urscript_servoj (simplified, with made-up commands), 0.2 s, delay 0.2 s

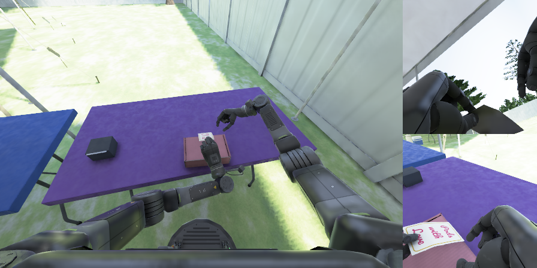R joints 54 17 -28 47 83 -79 -24, 572 -108 938, -40 49 -78, 75 66 3, 17, tips 15 24 124, 15 70 126, 6 43 74, -9 40 66, -21 39 60. L joints 31 -5 -80 63 -81 -97 111, 493 -34 926, 92 28 -26, -20 -20 -96, 0, tips 15 -43 124, 16 -53 125, 6 -45 63, -10 -43 56, -22 -42 51. Torso joints 364. Base. Head 0 49. Camera 73 -2 1453, 66 0 -75, 0 -100 0
right: servoj([0.9404, 0.2965, -0.4953, 0.8282, 1.4520, -1.3743, -0.4179])
right: rq_move(209)
right: set_thumb([0.015, 0.024, 0.124])
right: set_index([0.015, 0.070, 0.126])
right: set_middle([0.006, 0.043, 0.074])
right: set_ring([-0.009, 0.040, 0.066])
right: set_little([-0.021, 0.039, 0.060])
left: servoj([0.5340, -0.0907, -1.3910, 1.0924, -1.4131, -1.6975, 1.9320])
left: rq_move(255)
left: set_thumb([0.015, -0.043, 0.124])
left: set_index([0.016, -0.053, 0.125])
left: set_middle([0.006, -0.045, 0.063])
left: set_ring([-0.010, -0.043, 0.056])
left: set_little([-0.022, -0.042, 0.051])
set_torso([0.364])
set_base([0.000, 0.000, 0.0000])
set_head([0.0007, 0.8489])

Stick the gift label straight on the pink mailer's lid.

right: rq_move(208)
right: set_middle([0.006, 0.043, 0.075])
left: servoj([0.5319, -0.0845, -1.3904, 1.0974, -1.4133, -1.6964, 1.9334])
left: set_thumb([0.016, -0.051, 0.121])
left: set_index([0.018, -0.043, 0.121])
left: set_little([-0.022, -0.042, 0.050])
set_base([0.000, 0.000, 0.0001])
